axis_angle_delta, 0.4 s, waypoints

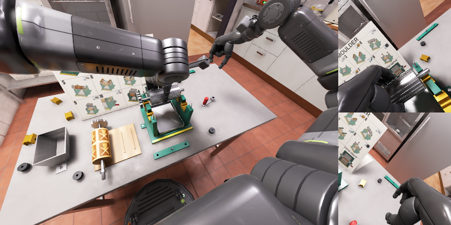R 485 -433 1012, 0 0 -100, 99 16 0, 23, tips 15 20 125, 15 73 126, 6 44 74, -10 40 66, -21 40 59. L 447 -163 943, 0 -1 -100, -100 3 0, 49, tips 15 -15 124, 21 -79 125, 4 -79 125, -12 -79 121, -28 -87 110. Base. Camera 140 -37 1267, 53 -28 -80, -40 -91 6

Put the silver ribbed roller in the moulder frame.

right position: 0.0 0.0 0.0; gripper: 2.4; thumb: 0.0 0.0 0.0; index: 0.0 0.0 0.0; middle: 0.0 0.0 0.0; ring: 0.0 0.0 -0.1; little: -0.1 0.0 0.0
left position: -0.1 0.1 -0.3; rotation: -0.58 0.38 -0.73 0.7; gripper: 3.4; thumb: 0.0 -3.9 -1.2; index: -0.1 2.2 -0.5; middle: 0.0 1.3 -0.3; ring: 0.0 0.6 -0.1; little: 0.0 -0.1 0.0
base: 0.0 0.0 0.0
